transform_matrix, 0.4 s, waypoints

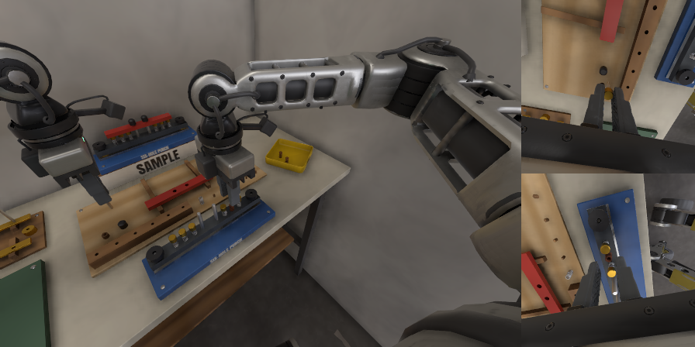R 401 -74 79, 0 0 -100, -94 -33 0, 22. L 460 149 109, 0 0 -100, -94 -33 0, 11. Base. Camera 118 -30 385, 70 -27 -67, -36 -93 0
right matrix: 0.330 -0.944 0.001 0.401 -0.944 -0.330 -0.001 -0.074 0.001 -0.001 -1.000 0.079; gripper: 0.022
left matrix: 0.330 -0.944 0.001 0.460 -0.944 -0.330 0.001 0.149 0.000 -0.001 -1.000 0.109; gripper: 0.011
base: 0.000 0.000 0.000

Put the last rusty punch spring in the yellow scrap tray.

right matrix: 0.331 -0.944 0.000 0.401 -0.944 -0.331 0.001 -0.073 -0.001 0.000 -1.000 0.048
left matrix: 0.329 -0.944 0.003 0.460 -0.944 -0.329 0.000 0.149 0.001 -0.002 -1.000 0.109; gripper: 0.000
